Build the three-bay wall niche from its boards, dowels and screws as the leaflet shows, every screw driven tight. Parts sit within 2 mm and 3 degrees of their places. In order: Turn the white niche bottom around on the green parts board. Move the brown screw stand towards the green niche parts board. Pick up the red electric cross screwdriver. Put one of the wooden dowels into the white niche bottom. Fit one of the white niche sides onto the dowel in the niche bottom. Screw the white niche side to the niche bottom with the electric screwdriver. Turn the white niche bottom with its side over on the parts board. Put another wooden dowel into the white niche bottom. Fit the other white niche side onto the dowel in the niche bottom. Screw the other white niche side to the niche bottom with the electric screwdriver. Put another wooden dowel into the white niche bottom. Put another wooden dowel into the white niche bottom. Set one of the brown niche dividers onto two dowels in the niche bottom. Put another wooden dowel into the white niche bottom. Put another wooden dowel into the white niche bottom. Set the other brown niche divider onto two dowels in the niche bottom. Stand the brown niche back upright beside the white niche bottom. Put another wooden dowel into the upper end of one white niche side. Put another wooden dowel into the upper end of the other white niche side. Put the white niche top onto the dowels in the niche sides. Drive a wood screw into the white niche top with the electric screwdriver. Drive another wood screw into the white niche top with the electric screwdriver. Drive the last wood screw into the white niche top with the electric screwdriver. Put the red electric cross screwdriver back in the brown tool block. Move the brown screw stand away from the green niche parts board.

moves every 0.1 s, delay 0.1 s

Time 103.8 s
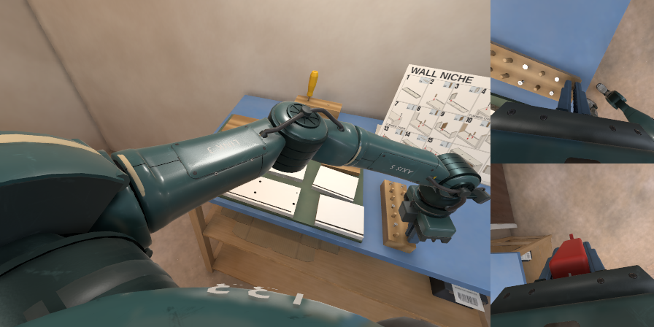C544 R687570184519598495481498402042e610536157 L597621314520598496479500402006e514548318 E537544

L480474509500511502500
L462476516500521503500
L449481522500526503500
L444487524499527502500
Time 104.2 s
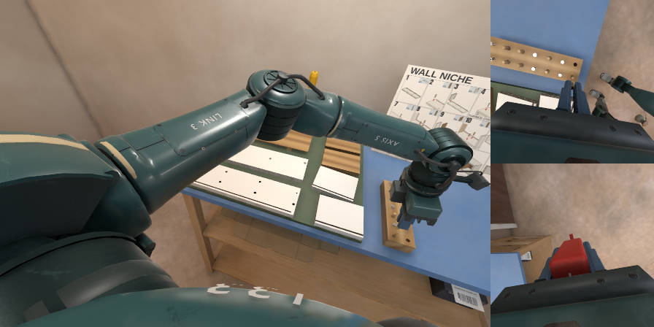C544 R687570184519598495481498402042e610536157 L586612318516598493459500409006e507541326 E537544

L442492523498526501500
L442496523497524499500
L442500524498520499500
L442503525498516499500
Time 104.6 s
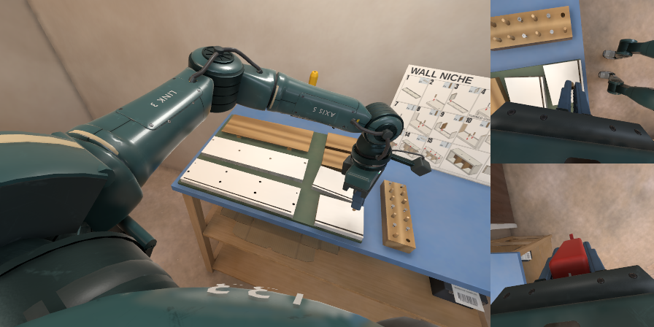C544 R687570184519598495481498402042e610536157 L559609330513598486427500431006e479538343 E537544

L443507525499510499500
L444511524e448500509
L454517519
L468520514
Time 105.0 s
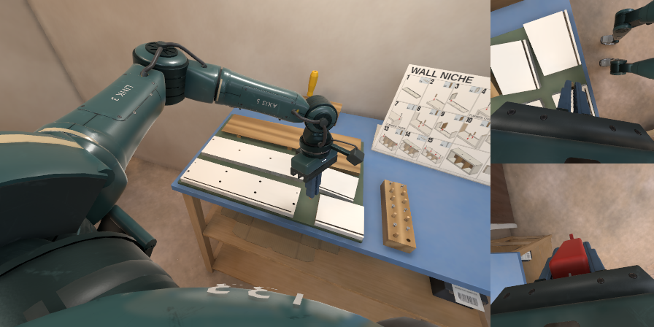C544 R687569184519598494481498402042e611536157 L536613340513598484422500438006e457538347 E537544

L484516507
L494507503
hold
hold
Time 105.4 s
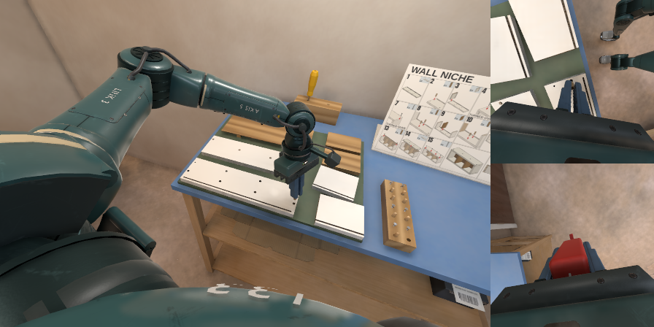C544 R687569184519598495481498402042e611536157 L532617342512598484422500438006e454539347 E537544

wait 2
L500504500
L500509500
L500511499500500499500
L500510499
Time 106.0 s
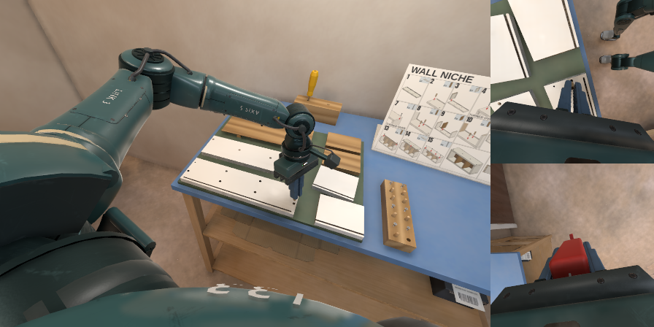C544 R687569184519598495481498402042e610536157 L532619342513598484422500438006e454541346 E537544

L500507500
L500506501
L500507500
L500509499
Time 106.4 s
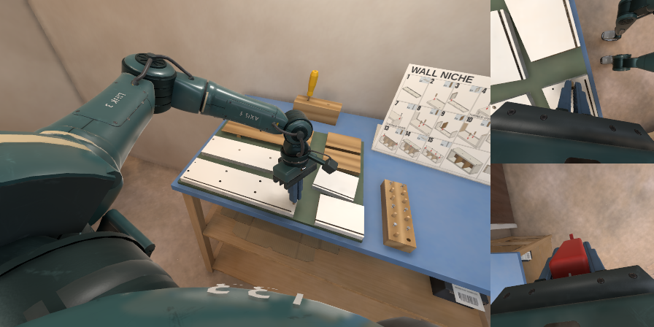C544 R687569184519598495481498402042e610536157 L532622342513598484422501438006e454542346 E537544

L500510500
L500514500
L500514500
L500512500
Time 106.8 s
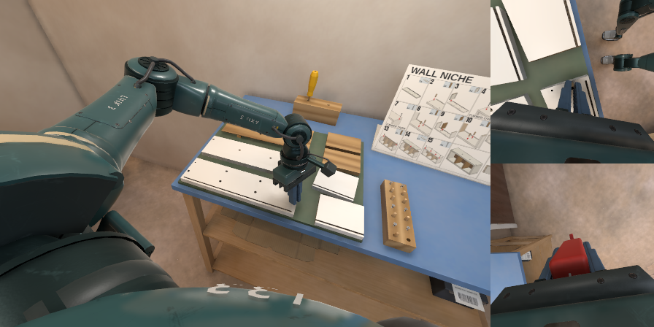C544 R687569184519598495481498402042e611536158 L533625342514598484422501438006e455544347 E537544

L500506500
L500500500
L500499500
hold
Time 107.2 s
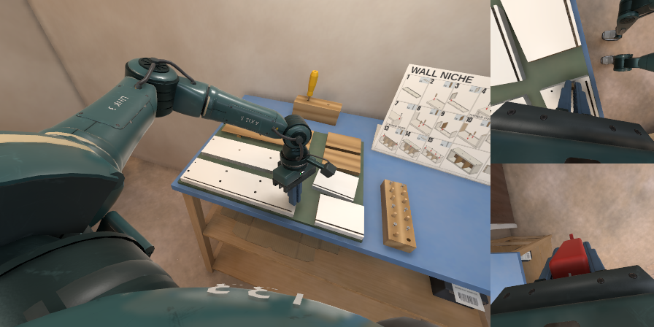C544 R687569184519598494481498402042e610536157 L532625342513598484422501438006e455544346 E537544

hold
L500498500
E498500
E482501
E454502
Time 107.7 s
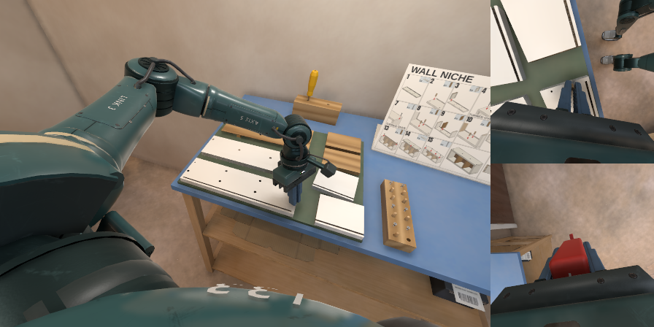C544 R687569184519598495481498402042e611536157 L532625342513598484422501438006e455544346 E537544

E420504
E391505
E375505
E374505
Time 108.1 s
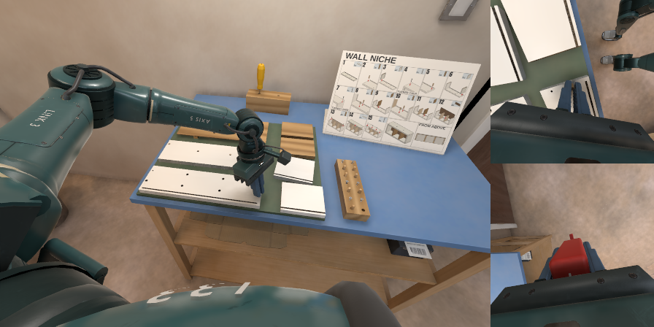C545 R693569238520598500508498400042e626535191 L501624348517598488442501419006e425543330 E521545

E390505
E421504
hold
hold
